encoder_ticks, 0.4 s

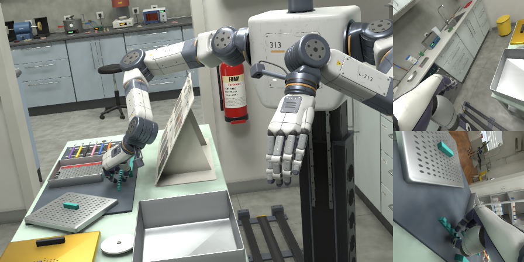R joints 33 81 -65 118 33 -99 91, 339 -520 24, -42 -28 -86, 55 -83 0, 4, tips 15 33 124, 15 61 125, 7 43 74, -10 40 66, -22 39 59. L joints 65 33 -46 102 42 -98 45, 614 165 248, 0 0 -100, -100 0 0, 96, tips 15 12 123, 21 -106 124, 4 -106 125, -13 -107 122, -28 -104 102. Torso joints 750. Base. Camera 1487 538 631, -80 -52 -30, -51 85 -11
2420,2967,1313,3389,2419,923,3079,4,15,33,124,15,61,125,7,43,74,-10,40,66,-22,39,59,2783,2420,1530,3212,2529,930,2563,96,15,12,123,21,-106,124,4,-106,125,-13,-107,122,-28,-104,102,750,0,0,2048

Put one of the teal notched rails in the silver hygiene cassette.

2398,3008,1304,3406,2420,959,3096,4,15,34,124,15,60,125,7,44,74,-10,40,66,-21,39,59,2784,2419,1530,3212,2529,930,2562,96,15,12,123,21,-106,124,4,-106,125,-13,-107,122,-28,-104,102,750,0,0,2048
